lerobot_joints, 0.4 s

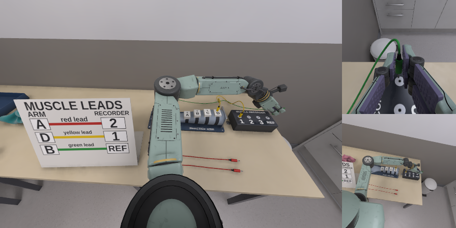R joints -9 99 93 92 -114 -32 -161, 654 -535 120, -3 -83 -56, -100 4 0, 11. Torso joints 602. Base. Camera 236 1 531, 68 1 -73, 1 -100 0
{"j1.pos": -9.0, "j2.pos": 99.2, "j3.pos": 93.4, "j4.pos": 92.3, "j5.pos": -114.3, "j6.pos": -31.5, "j7.pos": -161.3, "grip.pos": 9, "t1.pos": 602.2, "forward.pos": 0.0, "left.pos": 0.0, "turn_left.pos": 0.0}

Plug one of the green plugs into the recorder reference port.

{"j1.pos": -9.1, "j2.pos": 99.0, "j3.pos": 93.8, "j4.pos": 92.6, "j5.pos": -114.0, "j6.pos": -31.3, "j7.pos": -161.4, "grip.pos": 0, "t1.pos": 602.1, "forward.pos": 0.0, "left.pos": 0.0, "turn_left.pos": 0.0}
